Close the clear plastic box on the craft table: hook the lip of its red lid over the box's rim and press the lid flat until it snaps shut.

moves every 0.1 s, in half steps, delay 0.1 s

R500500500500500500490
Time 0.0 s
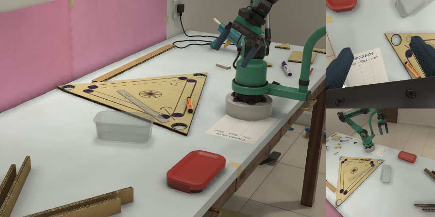C522 R546601589448584484423462552076

R497504494494510497500
R496510484483526491500
R495520477473542484500
R493530473465556478500
R492536472461564477500
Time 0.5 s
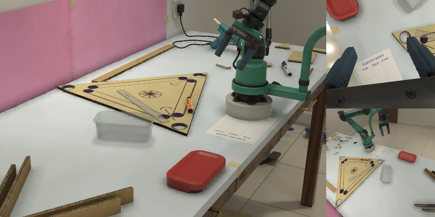C522 R545604586451586484434476571066

R493540473461568477500
R495540474462568475500
R496542476462568475500
R495542477465570476500
R496542479465570476500
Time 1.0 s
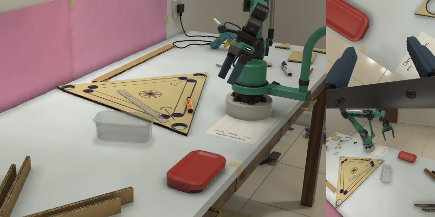C522 R543614579459589481486515598066

R496542479466570474500
R497544480465570473500
R496542482468570473500
R496544482468572473500
R496544482469572471500
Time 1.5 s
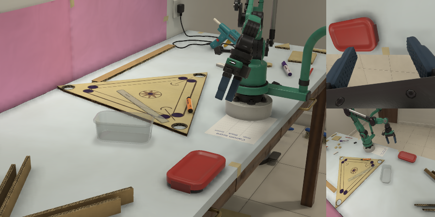C522 R542625574467592477550538578066

R497544483469572471500
R496542484472570471500
R496542484472572471500
R496544484473572470500
R496544484473570470500
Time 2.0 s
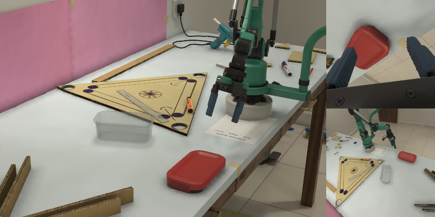C522 R541636570474592471592533521066

R496544484475572469500
R496542484475572469500
R496538487478562471500
R496528490483548477500
R497518494490530484500
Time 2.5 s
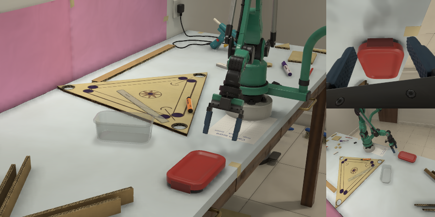C522 R540647566479591465591505460066

R500508497496514493500
hold
hold
R499502499
R490522490
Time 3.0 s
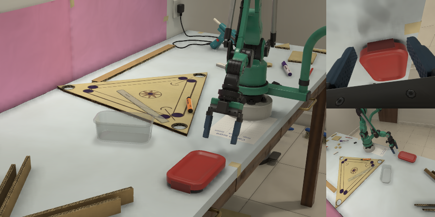C522 R540649565480591464587500451066

R483540480501498501500
R482542476
R485532479
R489520483
R493512487
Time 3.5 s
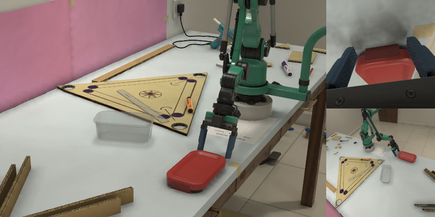C522 R536657561480591465588501452066

R496506493
hold
hold
R500500500500500500479
hold
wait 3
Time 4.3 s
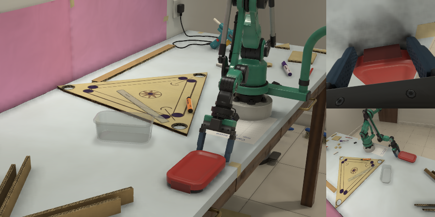C522 R535658559480591465588501452055

R500500500500500500491
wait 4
R499478501500502500500
R494456503500506500500
R489446508500518497500
R483446514500530497500
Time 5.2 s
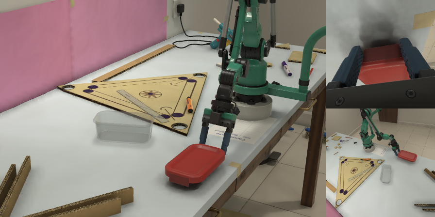C522 R535652560479592466586500449049

R474448519500538497500
R469450525500540494500
R463458528500540494500
R459464532499540496500
R456470535500540497500
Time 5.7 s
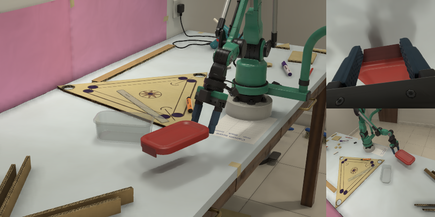C522 R527640566473593474564497423049

R454474536501538496500
R453478538500538494500
R453482538499538496500
R453488538500538497500
R450490540501540496500
